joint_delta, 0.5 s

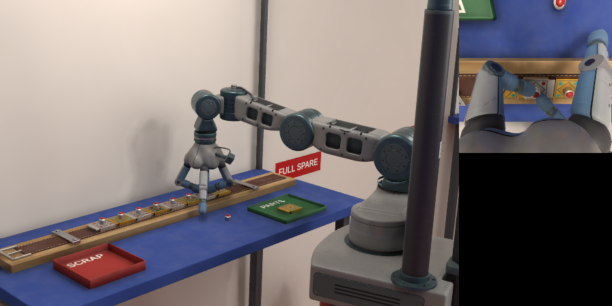R joints 87 -83 78 11 -46 90 14, 599 -155 21, 1 0 -100, 89 46 0, 8, tips 0 -13 126, 116 0 145, 0 14 125, -117 0 143. Torso joints 555. Base. Camera -378 1567 703, 45 -85 -27, -88 -47 2

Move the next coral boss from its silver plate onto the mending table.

R493507473528500500495492t500512490i488500508m500482483r509500507 B500500500
